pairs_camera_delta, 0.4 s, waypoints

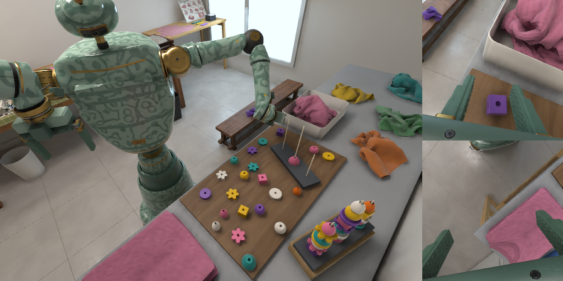R -393 27 555, 9 72 68, 97 -21 10, 110. L 326 -110 987, 54 3 84, 79 32 -52, 47. Base. Camera 733, -9 -73 -68

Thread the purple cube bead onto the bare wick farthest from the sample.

R: position x=+0 y=+0 z=+0 | L: position x=+11 y=+5 z=+6 rotation rx=+2.9 ry=+19.6 rz=+19.8 | base forward=+0 left=+0 turn_left=+0.0
